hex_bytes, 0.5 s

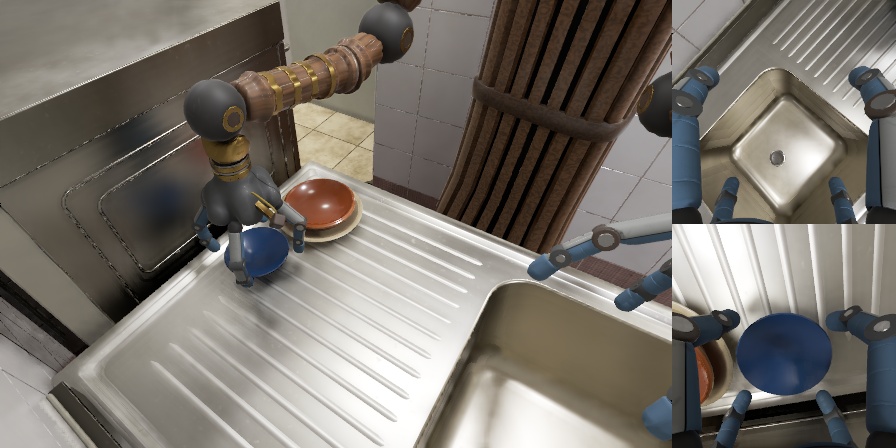R -178 539 462, -1 100 -1, -100 -1 4, 142, tips 0 -82 179, 79 0 179, 0 79 179, -79 0 179. L 282 352 163, -50 84 -20, -71 -26 66, 195, tips 0 110 179, 110 0 179, 0 -110 179, -110 0 179. Camera 593, -3 73 69, 100 4 0

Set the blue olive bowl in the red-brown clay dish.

7FF8008A18137F080041B8008008008008008008008008008008008007FC7FE7FB8008007FF000800800800800800800800800800800800800
